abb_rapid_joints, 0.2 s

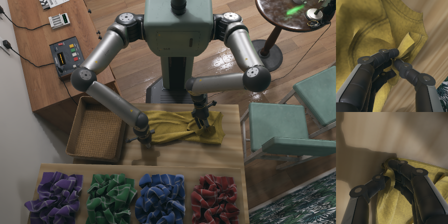R joints 103 28 -124 100 -62 7 -45, 521 -168 760, -1 -1 -100, -91 -42 1, 3, tips 0 -12 146, 23 2 147, 0 8 147, -23 5 147. L joints 109 14 -126 131 -75 -21 53, 435 146 792, 37 20 -91, 80 43 42, 2, tips 0 13 145, 23 3 145, 0 -7 148, -23 3 145. Torso joints 631. Base. Camera 852 -10 2008, -38 -3 -93, -2 100 -3
T_ROB_R: MoveAbsJ [103.3,28.3,-123.6,100.4,-61.8,6.8,-44.6], vmax, fine, tool0;
T_ROB_R: g_MoveTo 2.6;
T_ROB_R: Set_thumb [0.0,-12.0,145.7];
T_ROB_R: Set_index [23.0,2.2,147.4];
T_ROB_R: Set_middle [0.0,8.3,147.4];
T_ROB_R: Set_ring [-23.0,5.3,146.9];
T_ROB_L: MoveAbsJ [109.1,13.8,-125.6,130.8,-74.6,-20.7,52.7], vmax, fine, tool0;
T_ROB_L: g_MoveTo 1.9;
T_ROB_L: Set_thumb [0.0,12.7,145.1];
T_ROB_L: Set_index [23.0,3.0,144.7];
T_ROB_L: Set_middle [0.0,-6.9,148.5];
T_ROB_L: Set_ring [-23.0,2.9,144.9];
Set_torso [630.8];
Set_base [0.0,0.0,0.0];

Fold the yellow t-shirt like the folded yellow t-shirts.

T_ROB_R: MoveAbsJ [103.3,28.4,-123.7,100.3,-61.8,6.8,-44.7], vmax, fine, tool0;
T_ROB_R: g_MoveTo 0.0;
T_ROB_R: Set_thumb [0.0,-10.3,145.5];
T_ROB_R: Set_index [23.0,0.4,146.9];
T_ROB_R: Set_middle [0.0,6.7,146.7];
T_ROB_R: Set_ring [-23.0,4.3,146.9];
T_ROB_L: g_MoveTo 0.0;
T_ROB_L: Set_thumb [0.0,3.6,141.3];
T_ROB_L: Set_index [23.0,3.3,144.7];
T_ROB_L: Set_middle [0.0,3.9,143.9];
T_ROB_L: Set_ring [-23.0,4.5,144.6];
